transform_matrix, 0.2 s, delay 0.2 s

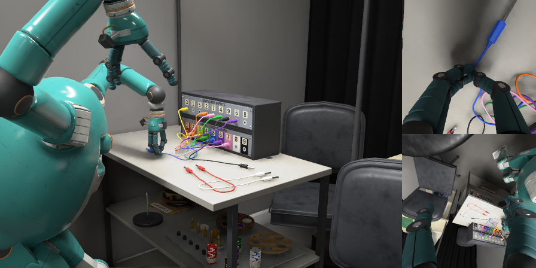R 280 -402 392, 25 25 -94, -83 55 -7, 126, tips 0 -75 146, 12 74 147, -12 74 147. L 344 333 22, 1 1 -100, 65 76 1, 0, tips 0 5 145, 12 1 145, -12 0 146. Base. Camera 270 -1334 490, 14 96 -23, 99 -15 0
right matrix: -0.502 -0.829 0.246 0.280 -0.795 0.555 0.246 -0.402 -0.340 -0.072 -0.938 0.392; gripper: 0.126; thumb: 0.000 -0.075 0.146; index: 0.012 0.074 0.147; middle: -0.012 0.074 0.147
left matrix: -0.758 0.652 0.007 0.344 0.652 0.758 0.013 0.333 0.003 0.014 -1.000 0.022; gripper: 0.000; thumb: 0.000 0.005 0.145; index: 0.012 0.001 0.145; middle: -0.012 0.000 0.146
base: 0.000 0.000 0.000

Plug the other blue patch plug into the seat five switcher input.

left matrix: -0.752 0.659 0.007 0.344 0.659 0.752 0.013 0.334 0.003 0.014 -1.000 0.021; thumb: 0.000 -0.021 0.127; index: 0.012 0.020 0.133; middle: -0.012 0.020 0.133
